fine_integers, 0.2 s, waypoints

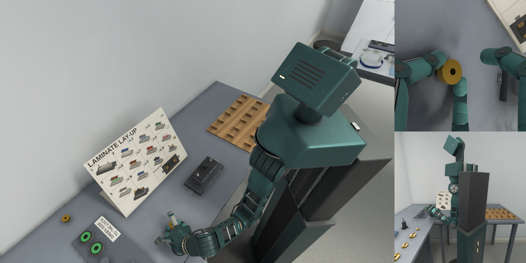R 409 14 20, 32 -78 -54, -70 -58 42, 41, tips 0 -28 155, 31 18 153, -19 11 154. Base. Camera 331 383 934, -5 -69 -72, -100 8 -1
40901,1363,1998,21434,-7331,8127,4063,0,-2800,15518,3096,1788,15264,-1913,1104,15449,0,0,0

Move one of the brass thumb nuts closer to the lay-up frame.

40903,1371,1987,21438,-7328,8125,4194,0,-2954,15520,3070,1815,15309,-2011,1153,15450,-32,0,-2
